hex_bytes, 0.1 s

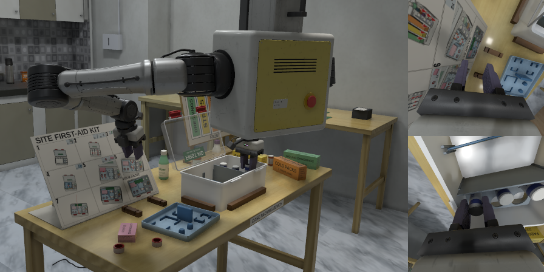R 186 479 1553, 0 100 0, -79 0 62, 26. L -231 408 1428, 15 94 31, 90 0 -45, 32. Base. Camera 588, 1 23 97, 100 -3 0

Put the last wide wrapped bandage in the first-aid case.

8007FE823800800800FDB800800800800800800A85800800800
